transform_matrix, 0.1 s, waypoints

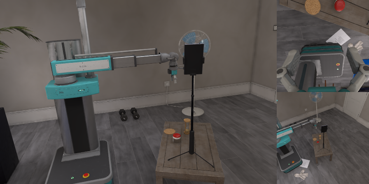R 64 791 867, 0 1 -100, 100 -2 0, 70. Camera 1517 244 1295, -94 17 -31, 20 98 -6
matrix: 0.020 1.000 -0.001 0.064 1.000 -0.020 0.007 0.791 0.007 -0.001 -1.000 0.867; gripper: 0.070

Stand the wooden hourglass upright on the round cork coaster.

matrix: 0.020 1.000 -0.001 0.064 1.000 -0.020 0.007 0.791 0.007 -0.001 -1.000 0.841
